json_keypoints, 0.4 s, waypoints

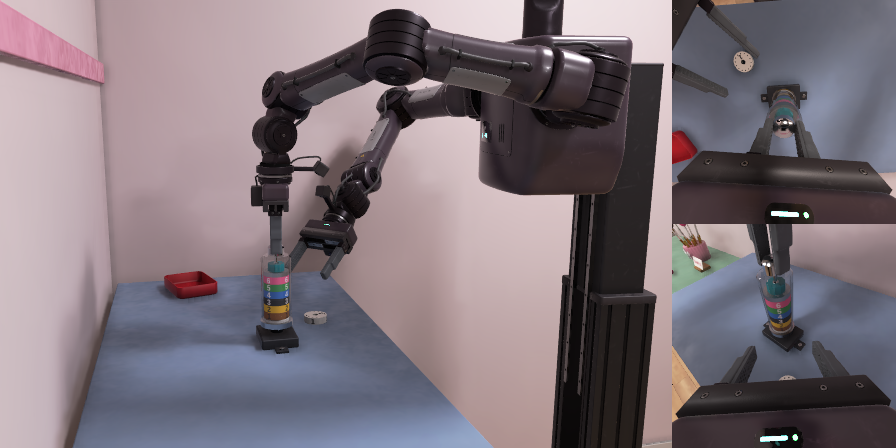R 484 -109 119, 52 63 -58, 77 -64 0, 80. L 550 -20 190, 0 0 -100, 1 100 0, 30. Base. Camera 577 1167 452, -12 -98 -18, -99 12 1
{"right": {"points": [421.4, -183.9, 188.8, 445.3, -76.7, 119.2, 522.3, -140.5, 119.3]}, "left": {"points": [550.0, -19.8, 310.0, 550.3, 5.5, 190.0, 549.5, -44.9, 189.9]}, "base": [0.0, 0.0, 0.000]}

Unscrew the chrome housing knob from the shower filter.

{"right": {"points": [421.1, -183.5, 189.1, 445.0, -76.3, 119.5, 522.0, -140.0, 119.7]}, "left": {"points": [550.0, -19.0, 313.1, 550.2, 13.9, 193.2, 549.6, -51.4, 193.1]}}
